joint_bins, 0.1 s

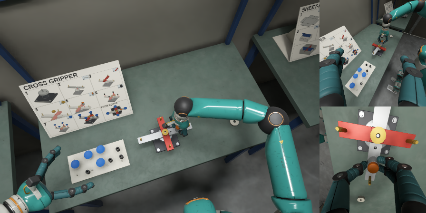R joints 106 41 -91 84 -76 77 -129, 505 -62 101, 0 1 -100, 98 20 1, 19, tips 0 -20 145, 12 18 147, -12 16 147. L joints 36 73 35 105 -62 95 -108, 388 338 403, 45 -75 -48, -86 -51 -2, 126, tips 0 75 145, 12 -74 147, -12 -74 147. Torso joints 477. Base. Camera 198 133 1108, 39 -13 -91, -30 -95 1

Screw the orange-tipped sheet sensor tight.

129 127 125 127 129 127 170 4 128 131 127 128 126 127 128 126 127 128 128 128 128 128 128 128 255 128 128 128 128 128 128 128 128 128 128 128 128 128
